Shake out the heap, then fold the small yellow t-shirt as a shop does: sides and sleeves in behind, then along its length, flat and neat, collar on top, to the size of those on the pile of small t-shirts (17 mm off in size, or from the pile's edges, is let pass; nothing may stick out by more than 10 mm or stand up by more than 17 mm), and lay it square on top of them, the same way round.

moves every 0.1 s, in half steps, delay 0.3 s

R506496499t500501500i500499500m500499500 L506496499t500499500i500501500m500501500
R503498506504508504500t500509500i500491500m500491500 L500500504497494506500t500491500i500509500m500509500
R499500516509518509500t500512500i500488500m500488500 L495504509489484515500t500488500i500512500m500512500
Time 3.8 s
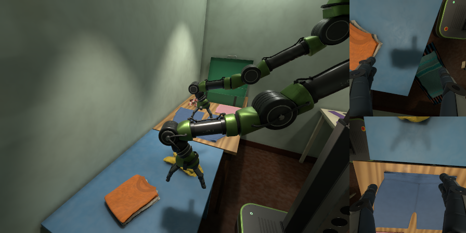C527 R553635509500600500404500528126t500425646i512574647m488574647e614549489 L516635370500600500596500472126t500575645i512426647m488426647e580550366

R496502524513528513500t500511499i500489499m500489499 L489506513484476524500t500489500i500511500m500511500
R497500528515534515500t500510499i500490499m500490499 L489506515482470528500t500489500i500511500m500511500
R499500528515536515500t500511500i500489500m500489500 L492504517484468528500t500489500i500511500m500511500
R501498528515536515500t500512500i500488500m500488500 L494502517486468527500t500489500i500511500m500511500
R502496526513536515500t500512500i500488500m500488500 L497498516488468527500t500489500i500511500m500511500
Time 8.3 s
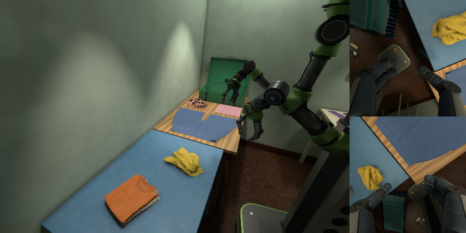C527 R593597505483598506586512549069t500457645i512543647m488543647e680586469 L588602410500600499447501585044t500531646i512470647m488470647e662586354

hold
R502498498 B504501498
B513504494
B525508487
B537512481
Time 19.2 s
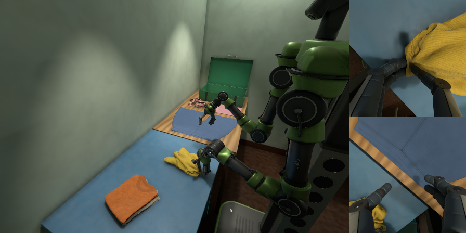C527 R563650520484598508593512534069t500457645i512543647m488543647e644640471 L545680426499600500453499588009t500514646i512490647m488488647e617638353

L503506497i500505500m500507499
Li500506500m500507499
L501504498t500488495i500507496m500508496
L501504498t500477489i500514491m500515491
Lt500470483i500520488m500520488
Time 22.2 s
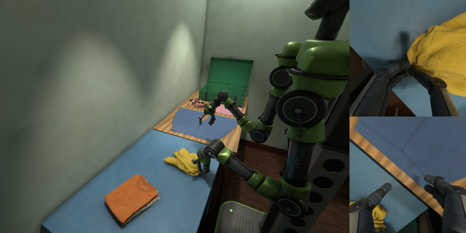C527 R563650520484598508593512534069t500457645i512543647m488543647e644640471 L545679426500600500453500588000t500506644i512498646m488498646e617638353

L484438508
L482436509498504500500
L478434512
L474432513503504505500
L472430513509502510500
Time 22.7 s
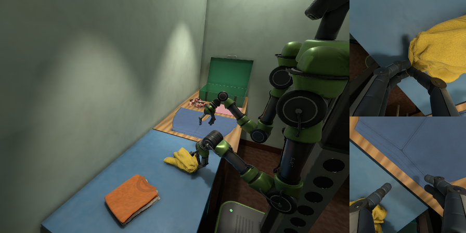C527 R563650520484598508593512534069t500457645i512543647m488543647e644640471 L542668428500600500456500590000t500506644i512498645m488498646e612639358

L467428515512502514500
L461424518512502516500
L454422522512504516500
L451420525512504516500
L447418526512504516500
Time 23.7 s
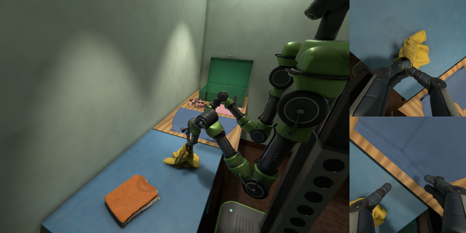C527 R563650520484598507593512534069t500457645i512543647m488543647e644640471 L523634437483597515462480590000t500505643i512498645m488498646e593639373

L460416520512504516500
L465416517513504517500
L471416516513504517500
L474416513513502517500
L478418512512502516500
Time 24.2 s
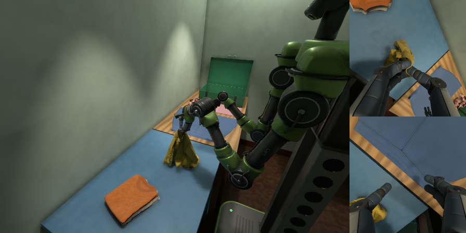C527 R563650520484598508593512534069t500457645i512543647m488543647e644640471 L512615443472593525467467588000t500505643i512498645m488498646e580636382

L480416511512502516500
L480416511513502517500
L480416511513502517500
L482416511513502517500
L484416510513502517500
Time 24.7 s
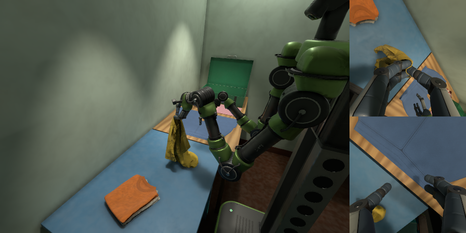C527 R563650520484598508593512534069t500457645i512543647m488543647e644640471 L506597447461586534474455585000t500505643i512498645m488498646e570632388

L485416508513502517500
L485416508513502517500
L487414507512502516500
L491414506512502516500
L495414503512502516500
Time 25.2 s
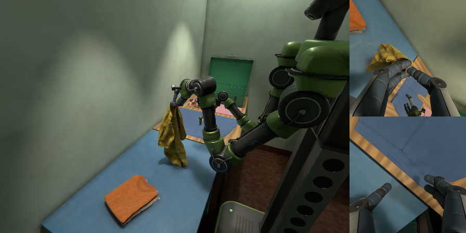C527 R563650520484598508593512534069t500457645i512543647m488543647e644640471 L502578449451577542482444581000t500505643i512498645m488498646e560626394

L497420503512502516500
L498444500509500512500
L500472500
hold
hold
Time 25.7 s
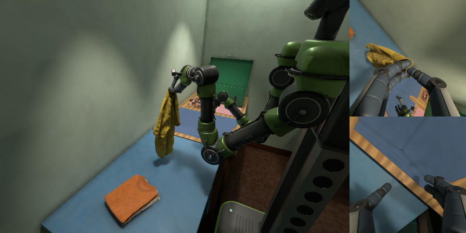C527 R563650520484598508593512534069t500457645i512543647m488543647e644640471 L499560451444566549490435576000t500505643i512498645m488498646e550618399

hold
hold
hold
L503496497
L505496497
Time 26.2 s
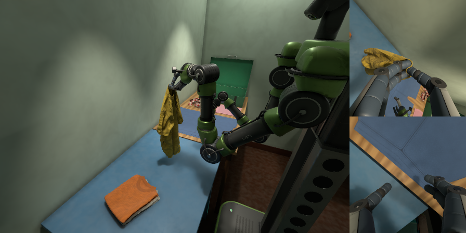C527 R563650520484598508593512534069t500457645i512543647m488543647e644640471 L499558451442565550491434575000t500505643i512498645m488498646e549617400

hold
hold
hold
hold
hold
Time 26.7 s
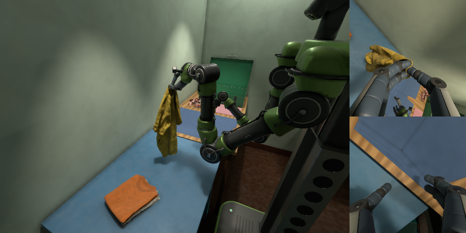C527 R563650520484598508593512534069t500457645i512543647m488543647e644640471 L500558451442565550491434575000t500505643i512498645m488498646e549617400

hold
hold
hold
hold
hold
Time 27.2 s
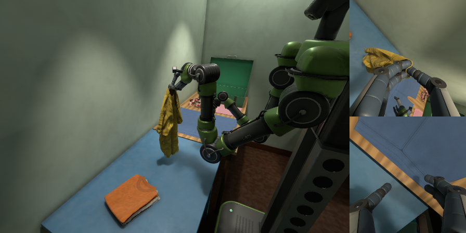C527 R563650520484598508593512534069t500457645i512543647m488543647e644640471 L500558451442565550491434575000t500505643i512498645m488498646e549617400

hold
hold
hold
hold
hold
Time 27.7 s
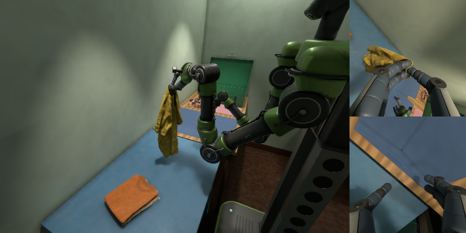C527 R563650520484598508593512534069t500457645i512543647m488543647e644640471 L500558451442565550491434575000t500505643i512498645m488498646e549617400

hold
hold
hold
hold
hold
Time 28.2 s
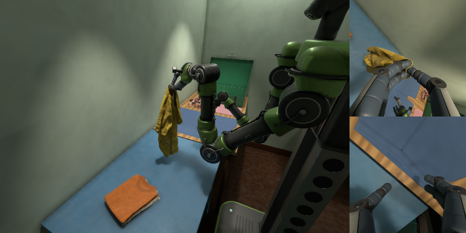C527 R563650520484598508593512534069t500457645i512543647m488543647e644640471 L500558451442565550491434575000t500505643i512498645m488498646e549617400

hold
hold
hold
hold
hold
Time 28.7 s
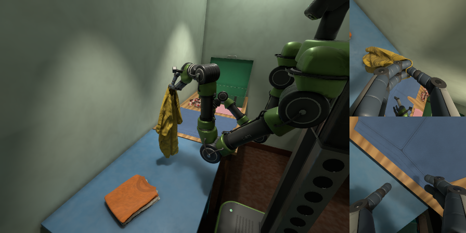C527 R563650520484598508593512534069t500457645i512543647m488543647e644640471 L500558451442565550491434575000t500505643i512498645m488498646e549617400

hold
hold
hold
hold
hold
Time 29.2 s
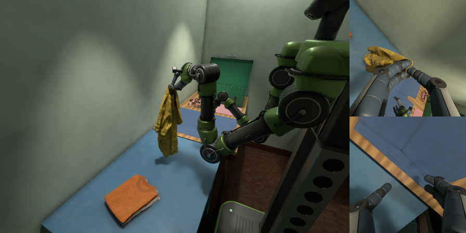C527 R563650520484598508593512534069t500457645i512543647m488543647e644640471 L500558451442565550491434575000t500505643i512498645m488498646e549617400

hold
hold
hold
hold
hold
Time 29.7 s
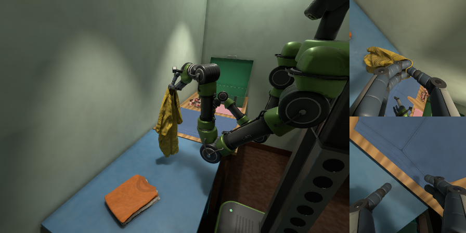C527 R563650520484598508593512534069t500457645i512543647m488543647e644640471 L500558451442565550491434575000t500505643i512498645m488498646e549617400

hold
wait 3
R502496500 L501500498
R502492500
R501488498e498490500 Le508500492
R501484498e500482500 Le514496490
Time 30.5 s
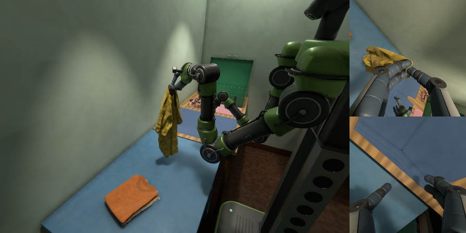C527 R563650520484598508593512534069t500457645i512543647m488543647e644640471 L500558451442565550491434575000t500505643i512498645m488498646e549617400

R501480498e500476500 Le519496487
R502474500e500474500 Le523496484
R502470500e498470500 Le527494483
R502464500e498466500 Le530492480
R501462498e498462500 L502500500e534490479
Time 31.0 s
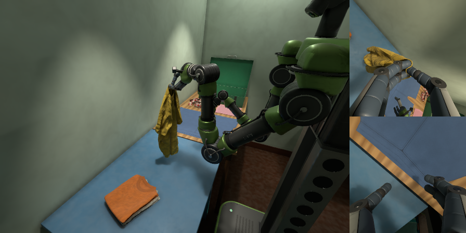C527 R563648520484598507593512534069t500457645i512543647m488543647e644637471 L500558451443565550491434575000t500505643i512498645m488498646e551616399

R501458498e498458500 Le535488477
R501454498e498454500 Le539484474
R502452500e498452500 Le541482473
R502450500e498450500 Le542480471
R502448500e499450502 Le544478470
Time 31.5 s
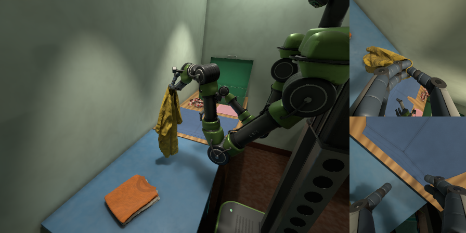C527 R563640520484598507593512534069t500457645i512543647m488543647e644630471 L500558451443565550491434575000t500505643i512498645m488498646e558614395

R501444498e497448503 Le544476470
R501444498e497448503 Le544474470
R501442498e497448503 Le545472472
R502444500e497448503 Le543470473
R502444500e497448503 Le543468473
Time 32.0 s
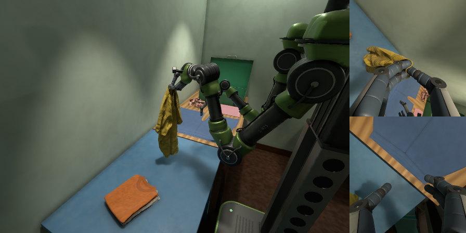C527 R563629520484598507593512534069t500457645i512543647m488543647e644619471 L500558451442565550491434575000t500505643i512498645m488498646e567610389

R502444500e497448503 Le541466473
R501444498e497448503 Le541464473
R501446498e498448500 Le539462474
R501450498e500448500 Le539460476
R501452498e502448500 Le537460476
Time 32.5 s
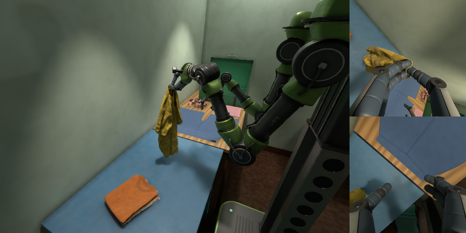C527 R563617520484598508593512534069t500457645i512543647m488543647e643607471 L500558451442565550491434575000t500505643i512498645m488498646e576603383

R502456500e501450498 Le535458477
R502458500e501450498 Le534458479
R502462500e501456498 Le529462482
R501466498e500464500 L501498498e523468486
R501470498e500472500 Le516474490
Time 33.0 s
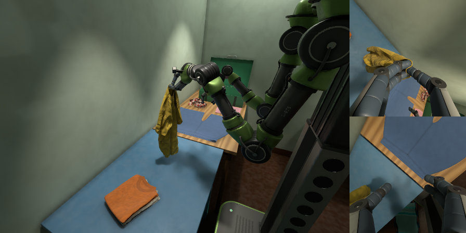C527 R563606520484598508593512534069t500457645i512543647m488543647e644596471 L500558451443565550491434575000t500505643i512498645m488498646e585594377

R501474498e498476500 L501496498e513480493
R502478500e499482502 Le509482494
R502484500e499486502
R502488500e499492502
hold
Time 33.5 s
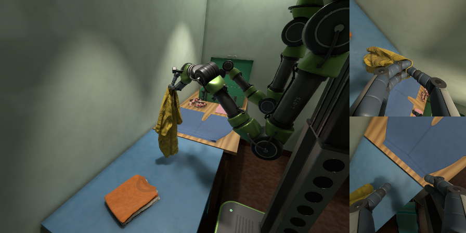C527 R563599520484598507593512534069t500457645i512543647m488543647e644588471 L499558451442565550491434575000t500505643i512498645m488498646e590587374

hold
hold
L501496496490508501500
L498496492478514501500
L496496491470518503500
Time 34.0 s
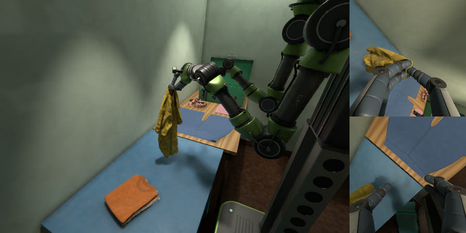C527 R563597520484598508593512534069t500457645i512543647m488543647e644586471 L500558451442565550491434575000t500505643i512498645m488498646e591586373

L494496493466520502500
L494496493466520502500
L496496493466520502500
L498496492468520502500
L498496492468520502500
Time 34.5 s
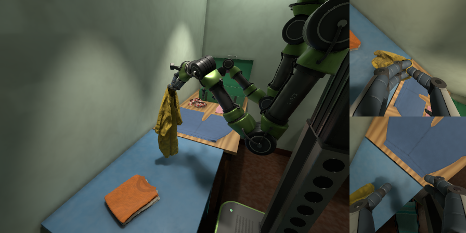C527 R563596520484598508593512534069t500457645i512543647m488543647e644586471 L499558450447573543501449586000t500505643i512499645m488498646e585584377

L498496492468520502500
L498496492466520502500
L499498494466520502500
L499498494466520502500
L499498494468520502500t500478487
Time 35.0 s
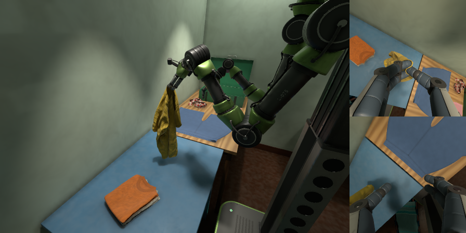C527 R563596520484598508593512534069t500457645i512543647m488543647e644586471 L498558448451581532515472595000t500504643i512499645m488498646e574581383

L500496494468518504500
L501496496469514510500
L503498495471508516500
L505500495474502521500
L505500495475502523500
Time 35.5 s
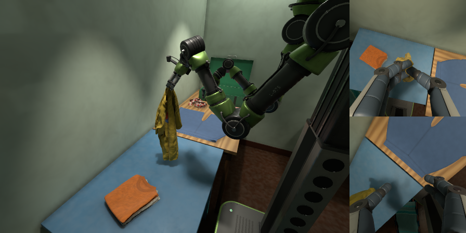C527 R563596520484598508593512534069t500457645i512543647m488543647e644586471 L497558447452586517530497595000t500504643i512499645m488498646e566576390

L505500495477502522500
L504500493475502523500
L504500493475500523500
L505500495475502523500
L505500495477502524500
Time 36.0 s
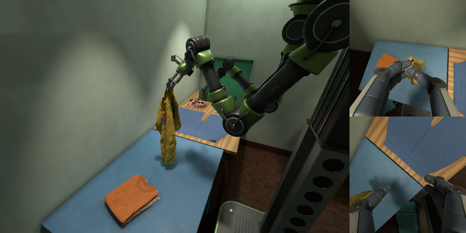C527 R563596520484598508593512534069t500457645i512543647m488543647e644586471 L497558446441580504531519593000t500504643i512499645m488498646e568576393

L507500494477502524500
L507500496477502524500
L507500496475502523500
L507502496474508521500
L507502496476514518500
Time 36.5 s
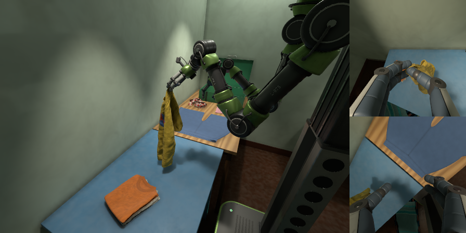C527 R563596520484598507593512534069t500457645i512543647m488543647e644586471 L497558445426567490526543586000t500504643i512499645m488498646e573578394

L507500496475518517500
L507502496475520515500
L507502496475520515500
L509502496475520515500
L509502496475520515500
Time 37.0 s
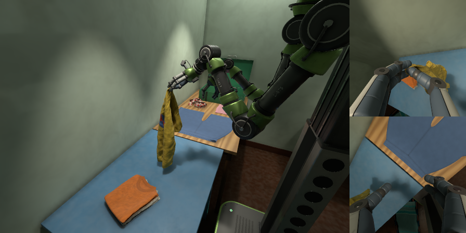C527 R563596520484598507593512534069t500457645i512543647m488543647e644586471 L498558444416552485525562574000t500504643i512499645m488498646e579580393

L509502496475520515500
L509502496475520515500
L509502494475522515500
L509502494478526512500
L509502494482532509500
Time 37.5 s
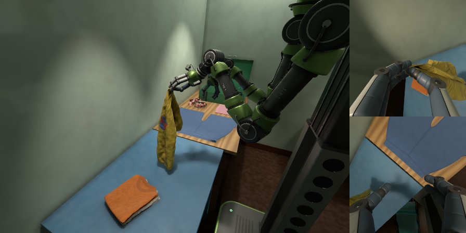C527 R563596520484598507593512534069t500457645i512543647m488543647e644586471 L499559444409540490528578556000t500504643i512499645m488498646e583582390

L506502492483536506500
L506502492483540504500
L506502492483540504500
L506502492483540506500
L507504494483538506500
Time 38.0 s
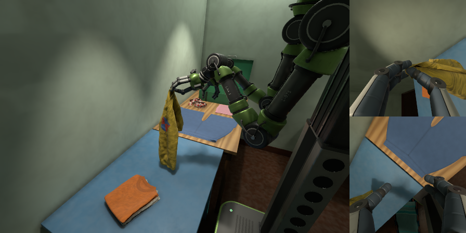C527 R563596520484598507593512534069t500457645i512543647m488543647e644586471 L501559443405532506532588536000t500504643i512499645m488498646e588584384

L507504494483538506500
L507504494485538506500
L506502492485538506500
L504502493488526503500
hold
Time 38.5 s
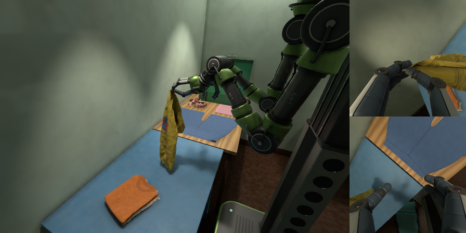C527 R563596520484598507593512534069t500457645i512543647m488543647e644586471 L502560443409530530536592514000t500504643i512499645m488498646e590585379

hold
L502498500
hold
hold
hold
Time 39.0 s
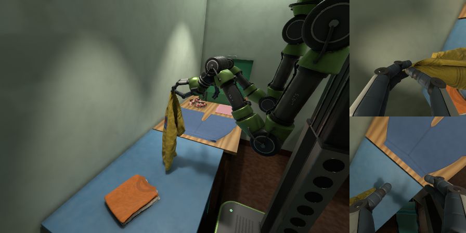C527 R563596520484598508593512534069t500457645i512543647m488543647e644586471 L502561443414531541535593503000t500504643i512499645m488498646e591585376

hold
hold
hold
hold
hold
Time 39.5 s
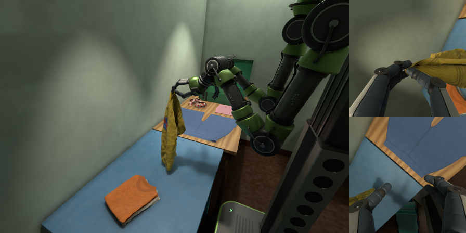C527 R563596520484598508593512534069t500457645i512543647m488543647e644586471 L502561443414531540535593503000t500504643i512499645m488498646e591585376

hold
hold
hold
hold
hold
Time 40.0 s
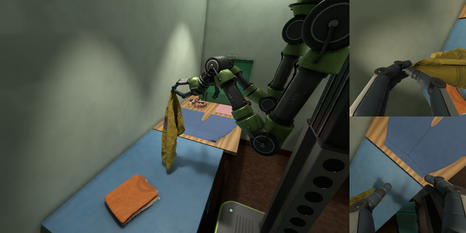C527 R563596520484598507593512534069t500457645i512543647m488543647e644586471 L502561443414531540535593503000t500504643i512499645m488498646e591585376

R487498483488502503500t500503500i500497500m500497500
R475498465474504504500t500511500i500489500m500489500
R464498453465506507500t500512500i500488500m500488500
R461500450463508507500t500504500i500497500m500497500
R461498450463508507500t500513497i500490498m500490498
R461498450463508507500t500503500i500497500m500497500
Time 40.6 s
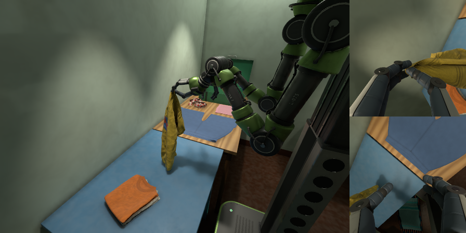C527 R560596517483598499593517532057t500463645i512537647m488537647e643586472 L502561443414531540535593503000t500504643i512499645m488498646e591585376

R461498452463506507500t500513497i500489498m500489498
R463500452463506507500t500497502i500501501m500501501
R461500452463506509500
R461498450463508509500
R461498450463508507500t500497500
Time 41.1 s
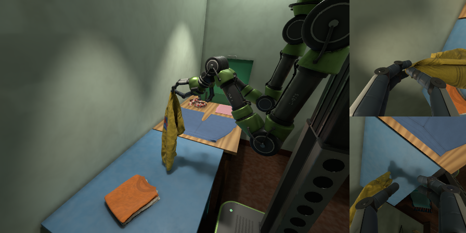C527 R551596506477593472594529520034t500475644i512526646m488526646e640586474 L502561443414531540535593503000t500504643i512499645m488498646e591585376

R463500450463508507500
R463500450463506507500
R463500450463506509500
R463500450463508509500
R463502452463508507500
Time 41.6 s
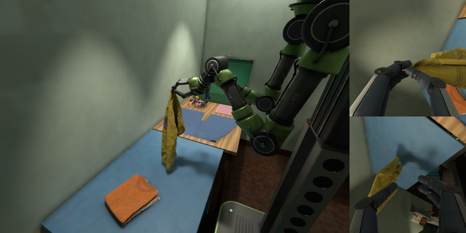C527 R542596494470580449592538505044t500469645i512530647m488530647e640586474 L502561443414531540535593503000t500504643i512499645m488498646e591585376

R463502450465508507500
R461500450465506507500
R461500450465508507500
R461502450463508507500
R463502450463508507500
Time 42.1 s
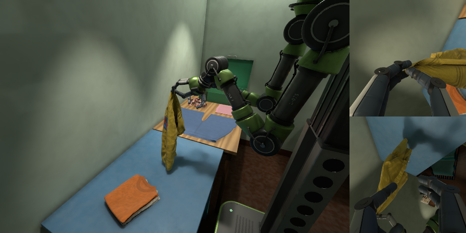C527 R533596483462561431590542489044t500469645i512530647m488530647e640586473 L502561443414531540535593503000t500504643i512499645m488498646e591585376

R463502450463508509500
R462500448463508509500
R462502448463506507500
R463502450463506507500
R464502453465506507500
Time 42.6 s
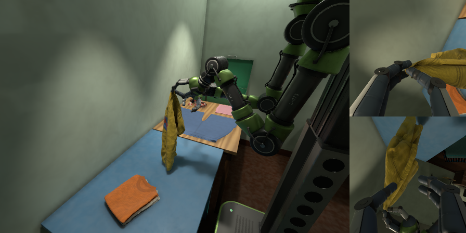C527 R523596472455537419586542472044t500469645i512530647m488530647e640586472 L502561443414531540535593503000t500504643i512499645m488498646e591585376

R475500467477506506500
R489500482488504503500
hold
hold
hold
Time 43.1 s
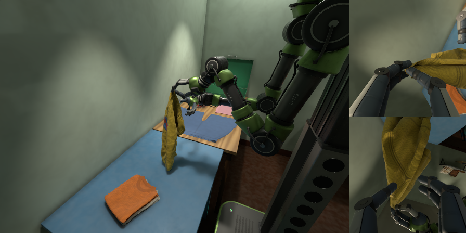C527 R516596463451515414583537459044t500469645i512530647m488530647e638586471 L502561443414531540535593503000t500504643i512499645m488498646e591585376

hold
hold
hold
R503496497
hold
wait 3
